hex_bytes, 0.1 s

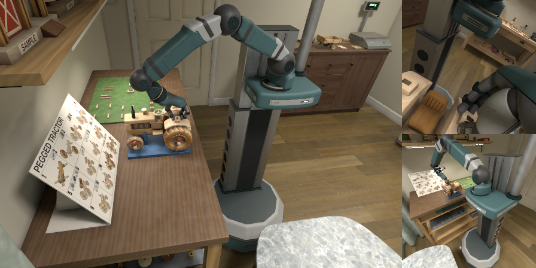R -74 546 856, 1 97 25, 99 -5 14, 11, tips 8 32 123, 23 54 123, 7 62 125. Base. Camera 1560, 3 59 80, 100 -4 0

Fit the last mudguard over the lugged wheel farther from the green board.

81E7FB7F97F17E27F6FFF800800800800800800800800800800800800
